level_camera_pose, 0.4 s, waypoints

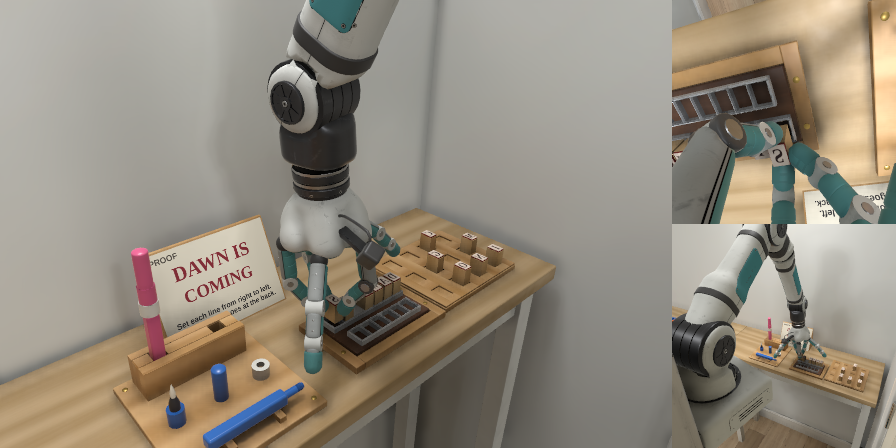R -2 368 523, 7 100 5, -90 4 44, 12, tips 0 -16 146, 111 -36 130, 6 9 145, -10 13 146, -112 -36 129. Base. Camera 420, 0 45 89, 100 -1 0
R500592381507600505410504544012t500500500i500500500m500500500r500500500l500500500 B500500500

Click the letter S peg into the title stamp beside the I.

R500593381507600505411504544000t500518490m494496496r512477482l500500499
